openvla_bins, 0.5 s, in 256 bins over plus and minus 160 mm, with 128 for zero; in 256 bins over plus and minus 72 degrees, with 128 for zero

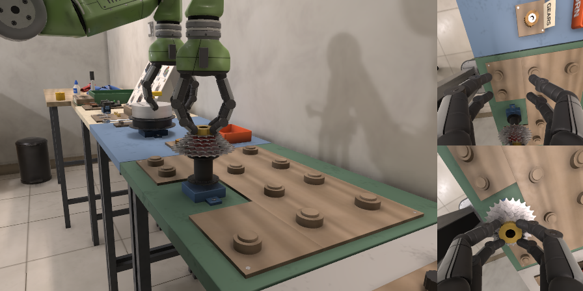R -28 -37 596, -1 97 25, 100 0 6, 25, tips 18 -23 146, 18 17 145, -18 19 145, -18 -17 145. L -116 -102 789, -1 97 25, 95 -7 30, 62, tips 18 39 146, 18 -39 147, -18 -39 147, -18 39 147. Base. Camera 245, 1 -97 -25

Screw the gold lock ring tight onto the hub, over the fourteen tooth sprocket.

128 128 128 128 148 133 19 128 128 128 128 128 128 128 128 128 128 128 128 128 128 128 128 128 128 127 128 128 128 128 128 128 128 128 128 128 128 128 128 128 128
